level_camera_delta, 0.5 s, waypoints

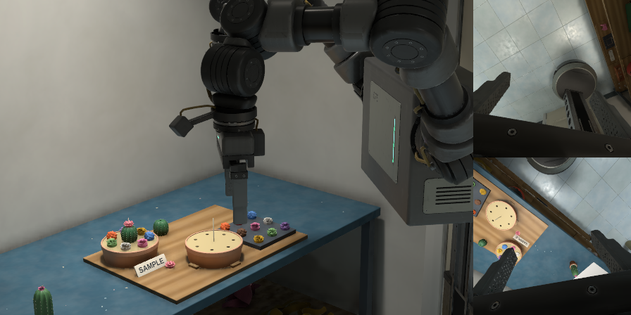R -25 407 1619, 0 100 0, 16 0 -99, 103. L -10 446 1150, 0 100 0, -11 0 99, 110. Camera 897, -1 31 95, 100 2 0

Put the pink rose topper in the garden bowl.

R521635643500440500441 L500500501500500500500
